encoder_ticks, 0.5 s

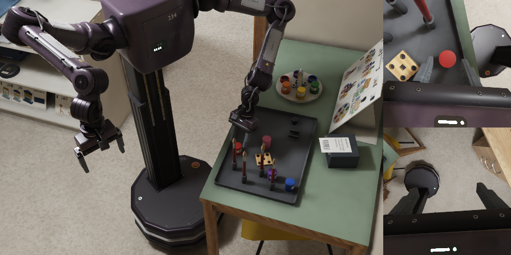R joints -11 132 8 105 -71 37 119, 425 -420 429, 0 0 -100, 0 -100 0, 110. L joints 59 54 -99 108 -42 -17 54, 381 133 71, 9 -33 -94, -97 -24 -1, 52. Torso joints 914. Base. Camera 1310 -626 1447, -59 35 -73, 57 82 -8
1927,3547,2137,3247,1239,2475,3400,110,2717,2666,924,3274,1565,1859,2667,52,914,0,0,2048

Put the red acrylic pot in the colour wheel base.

1928,3547,2137,3248,1238,2474,3401,110,2686,2621,917,3216,1593,1856,2653,52,914,0,0,2048
